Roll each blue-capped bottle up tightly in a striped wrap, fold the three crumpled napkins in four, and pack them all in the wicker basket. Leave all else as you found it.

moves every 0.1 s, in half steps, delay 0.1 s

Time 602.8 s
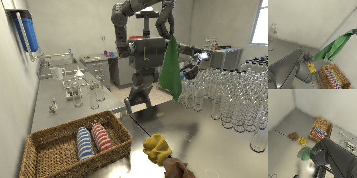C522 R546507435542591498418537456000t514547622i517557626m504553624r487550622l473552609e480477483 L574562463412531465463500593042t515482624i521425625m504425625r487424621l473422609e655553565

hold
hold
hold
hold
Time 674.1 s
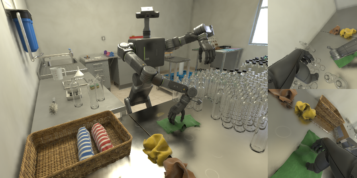C522 R569646453503600501407503464055t515514624i521584625m504585624r487580622l473582610e521569481 L615552487500600500483500599046t515484624i521422625m504422625r487422622l473420610e655508577

R498504502497500507500t500502500m500505501r500499500
R498502500499500504500i500495501m500497501r500498500l500499500
R494504499i500492501m500494501r500497500l500498500
R489504498t500503500i500494500m500488500r500497500l500497500
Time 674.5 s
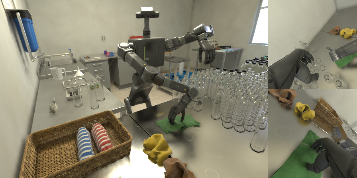C522 R569646453499600500407499464057t515514624i521585625m504587625r487580622l473582610e523569483 L615552487500600500483500599046t515484624i521422625m504422625r487422622l473420610e655508577

Rt500504500i500495500m500495500r500496500l500496500
R490504500i500495500m500495500r500496500
R492504500t500504500i500495500m500495500r500496500l500497500
R489504498t500504500i500495500r500497500l500497500
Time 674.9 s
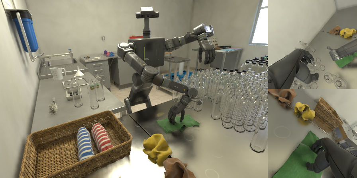C522 R568646453499600500407499464047t515516624i521578625m504578625r487575622l473577610e522569482 L614552487500600500483500599046t515484624i521422625m504422625r487422622l473420610e655508577

Rt501504500i500495500m500495500r500497500l500496500
R490504500t501504500i500495500m500496500r500497500
R492504500498500502500t501504500i500495500m500496500r500497500l500497500
R489504498t500504500i500495500m500496500r500497500l500497500
